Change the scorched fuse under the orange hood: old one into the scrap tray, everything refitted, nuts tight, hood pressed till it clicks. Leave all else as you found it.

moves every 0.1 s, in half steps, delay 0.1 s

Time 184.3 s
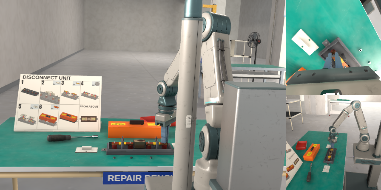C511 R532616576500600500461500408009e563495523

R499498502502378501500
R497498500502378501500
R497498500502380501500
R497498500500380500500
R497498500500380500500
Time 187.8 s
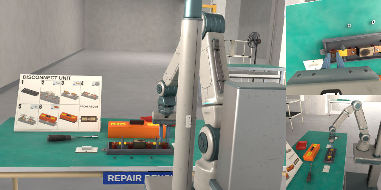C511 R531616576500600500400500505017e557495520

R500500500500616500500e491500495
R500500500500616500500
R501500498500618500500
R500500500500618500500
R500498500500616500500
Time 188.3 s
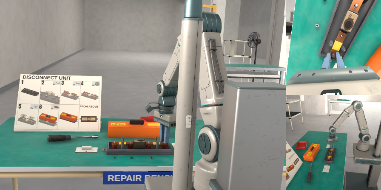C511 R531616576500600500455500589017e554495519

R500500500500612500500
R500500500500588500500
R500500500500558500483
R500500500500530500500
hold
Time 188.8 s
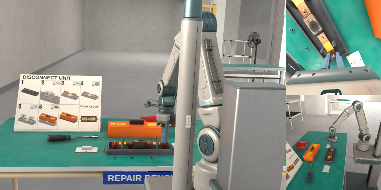C511 R531616576500600500537500593010e550495517

hold
hold
hold
R500500500500452500500
R500500500500404500500
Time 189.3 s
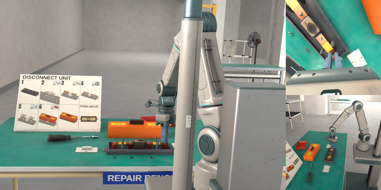C511 R531616576500600500542500591009e550495517

R500500500500380500500
R500500500500380500500
R500500500500380500500
R500500500500380500500
R500500500500378500500
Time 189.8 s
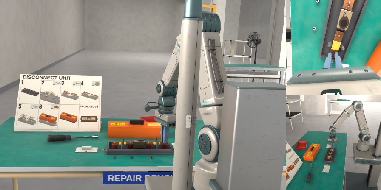C511 R531616576500600500447500585009e554495519

R499500502500378500500
R499500502500380500500
R499500502500380500500
R499500502499380502500
R499500502499380502500
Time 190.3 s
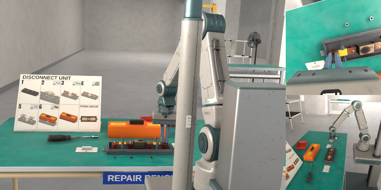C511 R532616576501600500400501493009e558495520

R499500502502380501500
R499500502502378501500
R499500502502378501500
R499498502502380501500
R499498502502380501500
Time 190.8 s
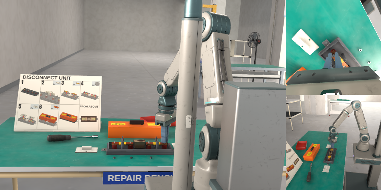C511 R532616576500600500461500408009e563495522

R497498500500380500500
R497498500500378500500
R497498500502378501500e530506515
R497498500502380501500
R497498500502380501500
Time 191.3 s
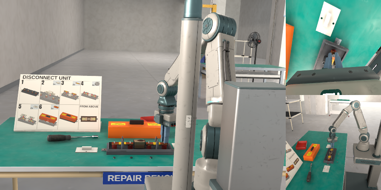C511 R532616576501600500564500423009e569496525

R497498500500380500500
R498498499500388500500
R500498500499428502500
R500498500499472502500
hold
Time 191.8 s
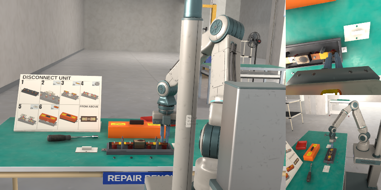C511 R532616576500600500600500507009e576498529

hold
R500498500500500500510
R500498500500500500508
hold
R500500500
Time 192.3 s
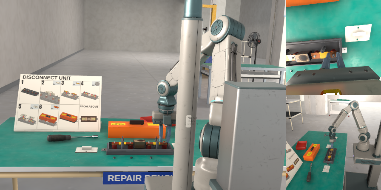C511 R532615576500600500600500510017e576498529

R500500500500508500500
R500500500500546500500
R501500498500590500500
R498500499500612500500
R498500499500616500500
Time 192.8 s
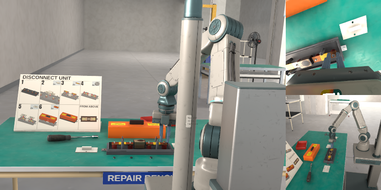C511 R532616576500600500597500477017e574497527

R500500500500616500500
R500500500500616500500
R500500500498618499500
R500500500497618500500
R500500500500616500500
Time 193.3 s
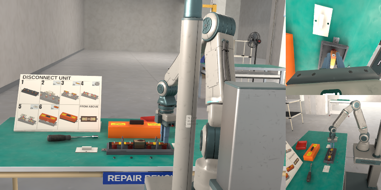C511 R531616576500600500528500404017e566496524

R500500500500616500500
R501500498500616500500
R500500500500616500500
R500500500500616500500
R500500500500616500500
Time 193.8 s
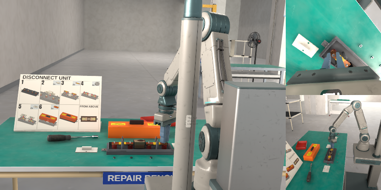C511 R532616576500600501431500428017e561495521

R500500500499618502500
R500500500499618502500
R500500500498616499500
R500500500498616499500
R500500500500616500500
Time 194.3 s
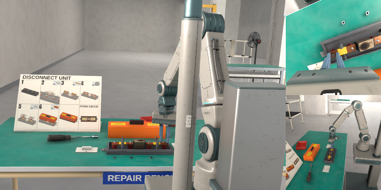C511 R531616576500600500403500525017e556495520

R500500500500616500500
R500500500500616500500
R500500500500618500500
R500500500500618500500e492500494
R501500498500612500500
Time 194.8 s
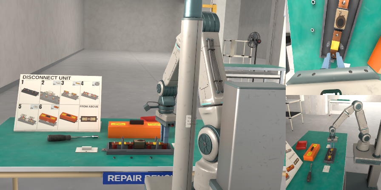C511 R531616576500600500474500597017e552495518

R500498500500588500500
R500498500500558500483
R500500500500530500500
hold
hold
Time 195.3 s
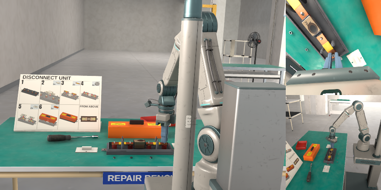C511 R531615576500600500541500591009e551495517

hold
hold
R500502500500452500500
R500500500500404500500
R500500500500382500500
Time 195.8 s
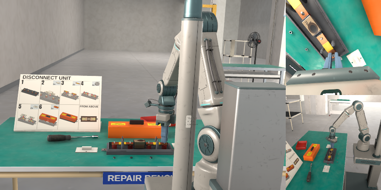C511 R531615576500600500531500595009e551495517

R500502500500382500500
R500502500500382500500
R500500500500382500500
R502500501500380500500
R502500501500380500500
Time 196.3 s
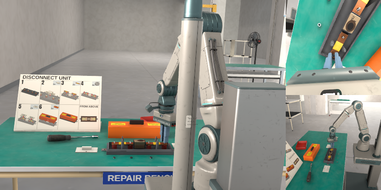C511 R531615576500600500432500573009e555495519

R499500502500382500500
R499500502500382500500
R499500502502382501500
R499500502502382501500
R499500502502382501500
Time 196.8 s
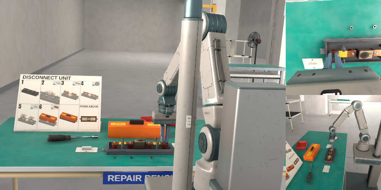C511 R532615576500600500403500475009e559495520

R499500502500380500500
R499500502500380500500
R499500502502382501500
R499500502502382501500
R497500500502382501500
